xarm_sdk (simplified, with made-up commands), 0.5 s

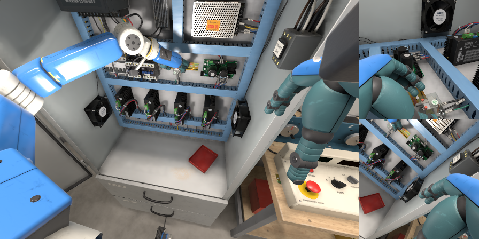R 291 -92 1337, 0 0 -100, 100 0 0, 96, tips 15 -12 123, 21 106 124, 4 106 125. L 678 171 1229, 74 4 -67, -5 100 0, 43, tips 15 -18 125, 21 -76 125, 4 -76 125. Base. Camera 132 20 1492, 69 17 -70, 24 -97 0
right.set_servo_cartesian([291.3, -91.7, 1336.5, -179.9, -0.1, 90.0])
right.set_gripper_position(850)
right.move_thumb(15.0, -12.0, 123.1)
right.move_index(21.2, 105.6, 124.3)
right.move_middle(4.0, 106.3, 125.3)
left.set_servo_cartesian([677.8, 171.0, 1229.3, 179.8, 48.1, -177.4])
left.set_gripper_position(383)
left.move_thumb(15.5, -17.9, 124.7)
left.move_index(21.0, -76.1, 125.5)
left.move_middle(4.2, -76.3, 125.4)
base.move(0.0, 0.0, 0.0)

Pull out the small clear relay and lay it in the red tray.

right.set_servo_cartesian([292.3, -91.9, 1336.2, -179.8, -0.1, 90.0])
left.set_servo_cartesian([694.1, 171.1, 1216.1, 179.7, 48.2, -177.5])
left.set_gripper_position(229)
left.move_thumb(15.1, -26.7, 124.7)
left.move_index(21.0, -66.5, 125.5)
left.move_middle(4.2, -66.7, 125.4)
base.move(-0.1, -0.2, 0.0)
